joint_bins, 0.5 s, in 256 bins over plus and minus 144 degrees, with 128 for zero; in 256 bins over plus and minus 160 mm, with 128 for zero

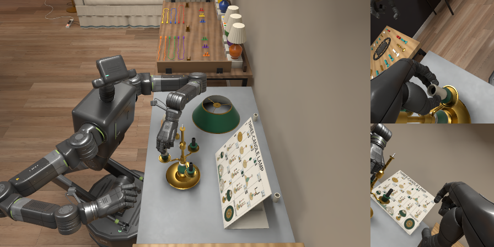R joints 106 116 -82 118 162 -49 -67, 368 -372 297, 47 52 -71, 48 52 70, 37, tips 15 11 113, 15 83 114, 6 44 74, -10 40 66, -21 39 59. L joints 98 28 -69 122 97 -69 2, 340 -39 203, 0 -2 -100, 6 100 -2, 17, tips 15 -31 124, 24 -63 125, 6 -63 125, -10 -42 56, -22 -42 51. Torso joints 161. Base. Camera 732 -849 1197, -25 68 -69, 94 34 0

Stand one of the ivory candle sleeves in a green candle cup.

128 128 128 128 128 128 128 98 128 128 128 128 128 128 128 128 128 128 128 128 128 128 128 127 128 128 128 127 128 128 7 128 128 128 128 128 128 128 128 128 128 128 128 128 128 128 128 128 128 128
